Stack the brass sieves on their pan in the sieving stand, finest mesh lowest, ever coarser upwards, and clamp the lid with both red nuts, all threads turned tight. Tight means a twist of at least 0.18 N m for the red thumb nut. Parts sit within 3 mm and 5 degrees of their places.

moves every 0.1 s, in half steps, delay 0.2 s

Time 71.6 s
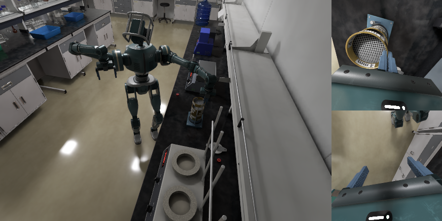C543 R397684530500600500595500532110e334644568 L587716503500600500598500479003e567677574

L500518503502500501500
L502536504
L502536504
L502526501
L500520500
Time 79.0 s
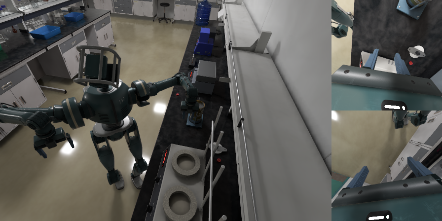C543 R380684360500600500586500551110e311644381 L547708450500600500600500493045e534675518

B534475508
B531477507
B528479506
B525481506
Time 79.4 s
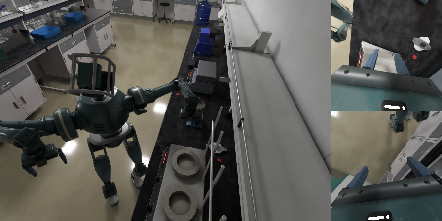C543 R381684340500600500585500553110e311644361 L545709434500600500600500495045e531675503

B521484505
B517487504
B513490503
B509493502
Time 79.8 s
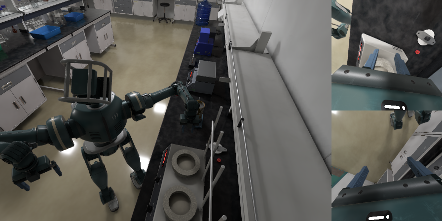C543 R381684327500600500584500554110e311644347 L544708423500600500600500497045e529675493

B506496501
hold
hold
hold
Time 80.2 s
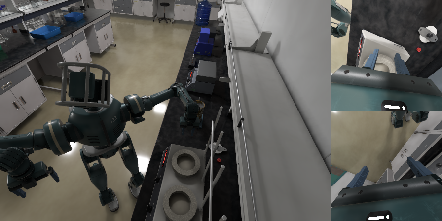C543 R381684323500600500584500555110e311644344 L544708420500600500600500497045e528675490

hold
hold
L520518517
L542538534
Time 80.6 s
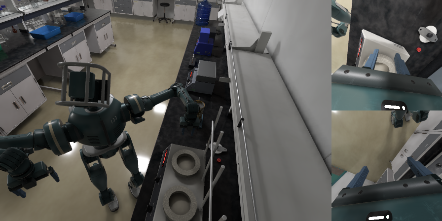C543 R381684323500600500584500555110e311644344 L544708420500600500600500497045e528675490

L558554543
L564562541
L569566534
L571570528
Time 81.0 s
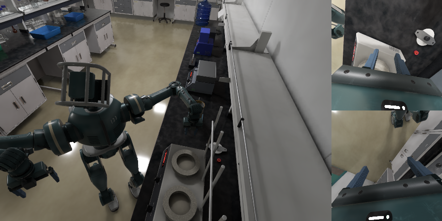C543 R381684323500600500584500555110e311644344 L553717427500600500600500497045e524674495

L572572519
L572574512
L575572504
L576568500
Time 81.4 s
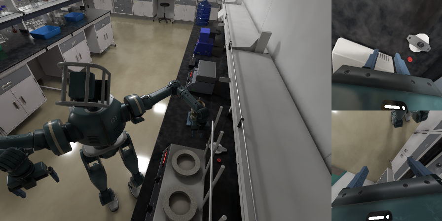C543 R381684323500600500584500555110e311644344 L568732432500600500600500497045e526674493

L582564499
L587558502500500500500
L594548503
L593540504
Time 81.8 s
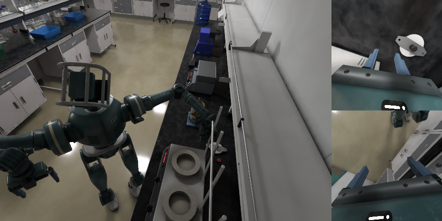C543 R381684323500600500584500555110e311644344 L585746433500600500600500497045e533679483

L587530505
L575522504
L544510500
L515502496
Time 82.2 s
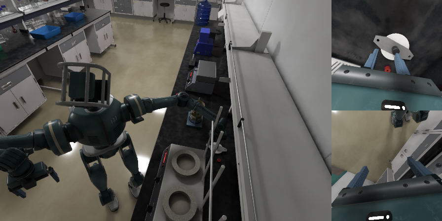C543 R381684323500600500584500555110e311644344 L603754435499600500600501497045e539685468

hold
L500498497
hold
hold
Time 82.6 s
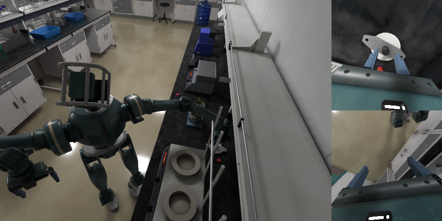C543 R381684323500600500584500555110e311644344 L607755435500600500600500497045e540686466

L498514499
L498528499
L498536499
L498532499e500504493
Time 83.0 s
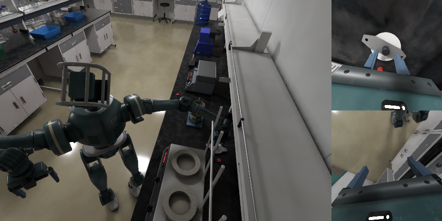C543 R381684323500600500584500555110e311644344 L607758435500600500600500497045e540687465

L497520500
hold
hold
hold
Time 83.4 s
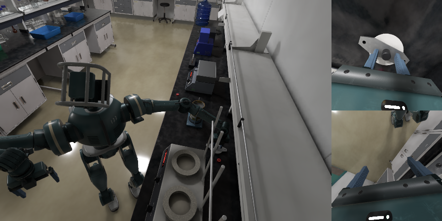C543 R381684323500600500584500555110e311644344 L606762435500600500600500497045e540688464

L500500500500500500460
L500500500500500500460
L500500500500500500460
L500500500500500500466
hold
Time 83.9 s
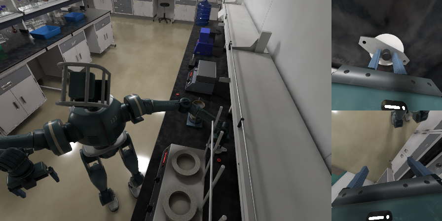C543 R381684323500600500584500555110e311644344 L606762435500600500600500497025e540688464

hold
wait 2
L499486502
L497462505
L481452516500490500500
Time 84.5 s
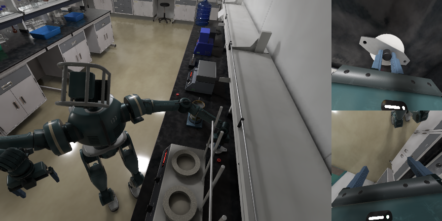C543 R381684323500600500584500555110e311644344 L606762435500600500600500497023e540687465

L458466532500476500500
L442482547500466500500
L436488555499462502500
L443480560499462502500
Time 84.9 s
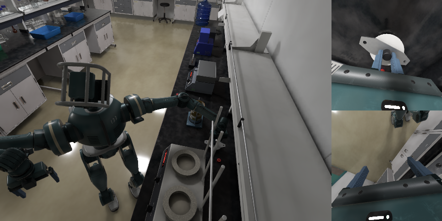C543 R381684323500600500584500555110e311644344 L599754441501600500599499512023e536682478

L455468564499462502500
L472456564499462502500
L489448561499462502500
L502442556500462500500
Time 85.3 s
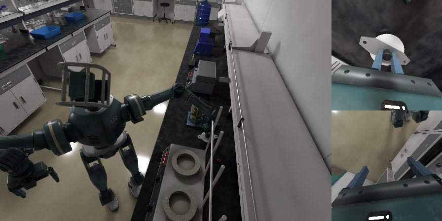C543 R381684323500600500584500555110e311644344 L589748454500600500592500539023e527674492

L515436552500460500500
L523434551502462501500e491502509
L527434548502462501500
L529434545500462500500
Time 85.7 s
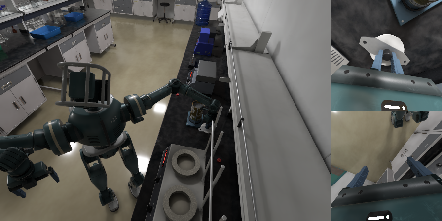C543 R381684323500600500584500555110e311644344 L591735465500600500577500563023e523672496

L528436544500462500500
L524436546500462500500
L519438553500462500500
L509442560500462500500
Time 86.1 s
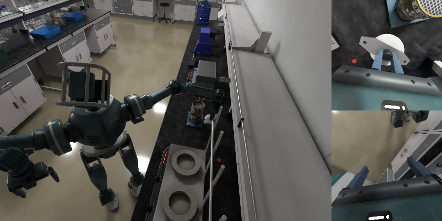C543 R381684323500600500584500555110e311644344 L597721475500600500557500582023e525673494

L495450565500462500500
L483460569500460500500
L469470571500460500500
L457482568500462500500
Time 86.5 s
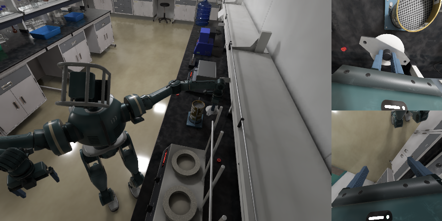C543 R381684323500600500584500555110e311644344 L597711488500600499531501595023e523671496

L448494566500462500500
L447502558500466500500
L452506547500470500500e453500538
L467504533502480501500e468506524
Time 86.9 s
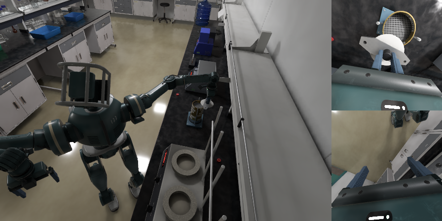C543 R381684323500600500584500555110e311644344 L586709502500600500504500600023e513669505

L484502516500490503500
hold
L500500497500500500500
hold
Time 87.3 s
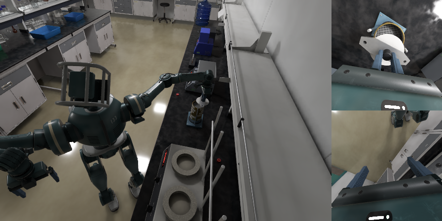C543 R381684323500600500584500555110e311644344 L582710506499600500495500600023e509669509

L500498500
hold
L497500500
L483502500
L469506502
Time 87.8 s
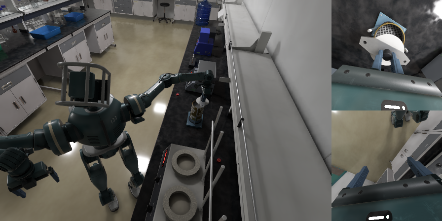C543 R381684323500600500584500555110e311644344 L582709506500600500495500600023e508670509

L469510502
L477514501
L490516500
L497518500
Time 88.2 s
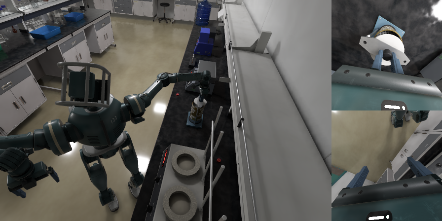C543 R381684323500600500584500555110e311644344 L577711506500600500495500600023e502670512

L500518500
L500518500
L500518500
L500518500
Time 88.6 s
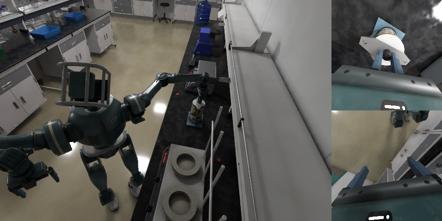C543 R381684323500600500584500555110e311644344 L576715507500600500495500600023e502671513

L500510500
hold
hold
L500508500498500499523
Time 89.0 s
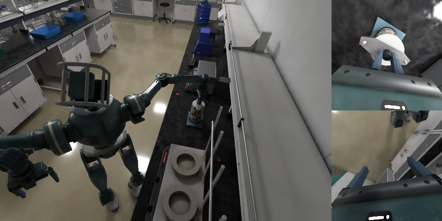C543 R381684323500600500584500555110e311644344 L576717507500600501495499600023e502671513

hold
L502506501
hold
hold
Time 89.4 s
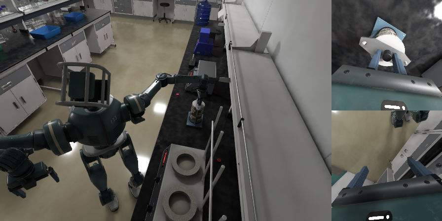C543 R381684323500600500584500555110e311644344 L576718506500600500495500600042e501672513

hold
L500486500
L501460498
L506448477500496500500
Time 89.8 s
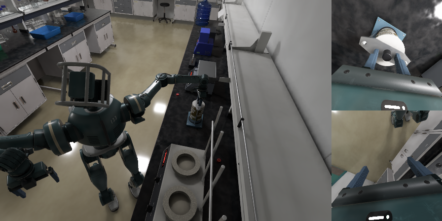C543 R381684323500600500584500555110e311644344 L576717507500600500495500600046e501671513

L514456442500488500500
L525478412500480500500
L529500400500474500500
L529520400500472500500
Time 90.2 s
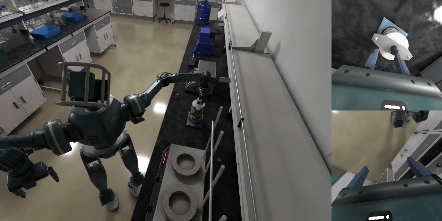C543 R381684323500600500584500555110e311644344 L579709496501600500487500599046e506669510

L528538402500472500500
L527554409499472502500
L524566417499472502500
L522576427500472500500
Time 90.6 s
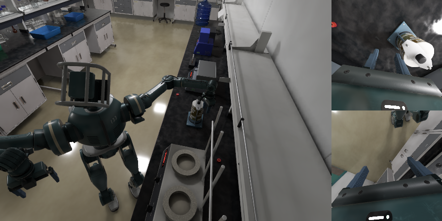C543 R381684323500600500584500555110e311644344 L585716476500600500467500594046e516671503

L520584433498474499500
L521586439498474499500
L521588439498472499500
L521586436500472500500
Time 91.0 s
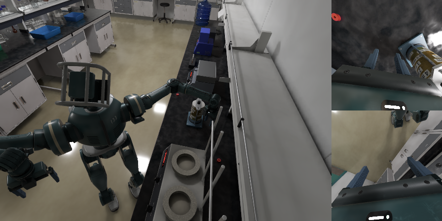C543 R381684323500600500584500555110e311644344 L589733461500600500449500586046e523673496

L521580432500472500500
L525570422498474499500
L527558416498474499500
L529544408500474500500
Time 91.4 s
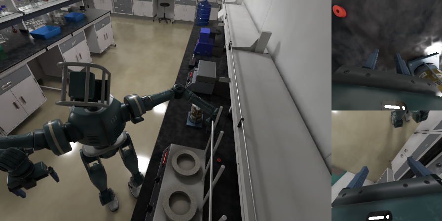C543 R381684323500600500584500555110e311644344 L594750447500600500432500574046e532678485

L529532400500472500500
L531518397501472498500
L531508397501472498500e527520396
L528500405500476500500
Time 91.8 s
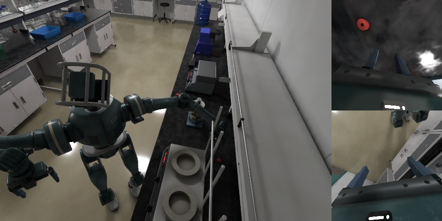C543 R381684323500600500584500555110e311644344 L601758427500600500419500558046e540686466

L525496420498480499500
L516500446498486499500
L507500476
hold
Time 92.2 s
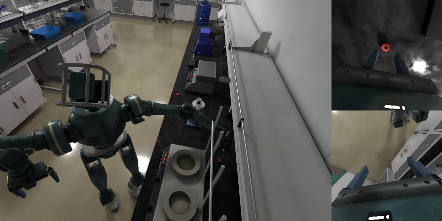C543 R381684323500600500584500555110e311645344 L606758410500600500411500546046e542688447

hold
hold
L499518502
L496534502
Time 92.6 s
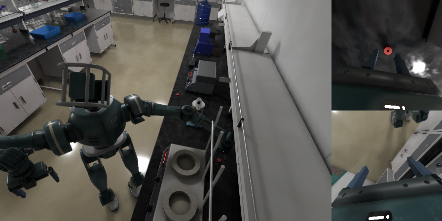C543 R381684323500600500584500555110e311645344 L606758409500600500411500545046e542688446

L494540501
L496536499
L497522500
hold
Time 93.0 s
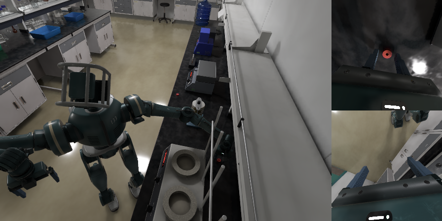C543 R381684323500600500584500555110e311645344 L605765409500600500411500545046e542691445

hold
hold
L500500500500500500460
L500500500500500500460
L500500500500500500460
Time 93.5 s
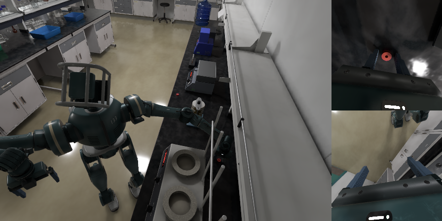C543 R381684323500600500584500555110e311645344 L605766409500600500411500545045e542692445

hold
hold
hold
hold
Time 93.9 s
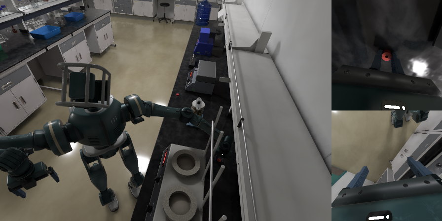C543 R381684323500600500584500555110e311645344 L605766409500600500411500545024e542692445

hold
L500486500
L499464504
L490456527500496500500
L478470563500490500500
L470484591500486500500
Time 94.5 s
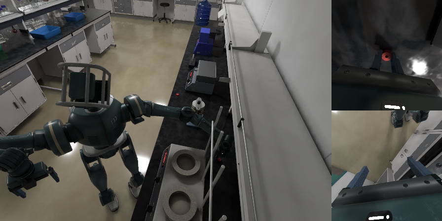C543 R381684323500600500584500555110e311645344 L605762410500600500411500545024e542689450

L466488601499486502500
L462482598500486503500
L461470593502486501500
L461456590500486500500
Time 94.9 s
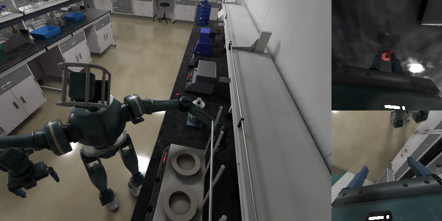C543 R381684323500600500584500555110e311645344 L598758429500600500407501536024e538684473

L464444582500486500500
L465432573499484502500
L467424565500484503500
L467416560502486501500
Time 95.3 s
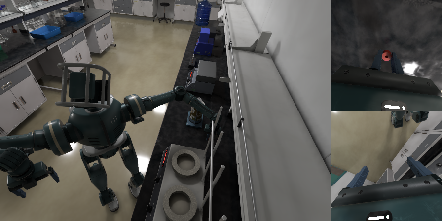C543 R381684323500600500584500555110e311645344 L590748447501600500404501526024e528676490

L468414556500486500500
L470414557500486500500e456490545
L468418559499486502500
L470424567500484503500
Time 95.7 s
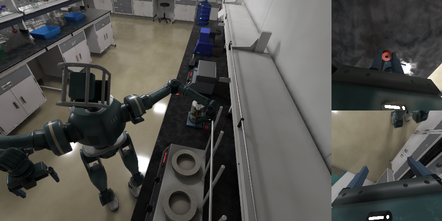C543 R381684323500600500584500555110e311644344 L583730459501600500401501516024e519672501

L470432577502484501500
L472448585500486500500
L474464592500486500500
L479480595500486500500e456496528
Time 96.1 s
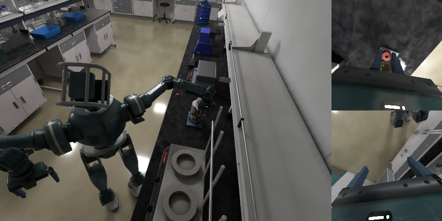C543 R381684323500600500584500555110e311644344 L577714474500600500400500505024e509669508

L485492587502488501500e466502520
L489500564502492501500
L494502530
hold
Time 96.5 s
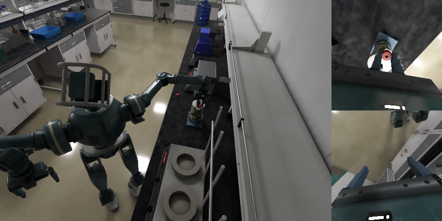C543 R381684323500600500584500555110e311645344 L572710492500600500400500495024e501669513

L501500498500500500500
hold
L500506493
L501514481
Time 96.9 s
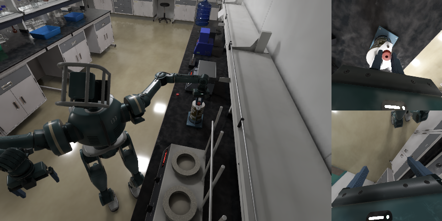C543 R381684323500600500584500555110e311645344 L572710494500600500400500494024e500669513

L501518478
L500516483
L499516494
L501514498
